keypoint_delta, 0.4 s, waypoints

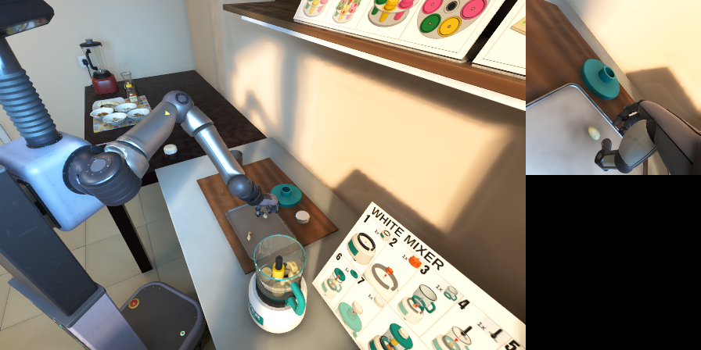R 12 685 641, 0 100 0, 90 0 44, 15, tips 14 20 90, 14 59 92, 5 37 62, -8 33 56. Base. Camera 726, 0 62 78, 100 1 0

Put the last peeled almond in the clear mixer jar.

R494513504504501503495501501t500500500i500500500m500500500r500500500 B500500500
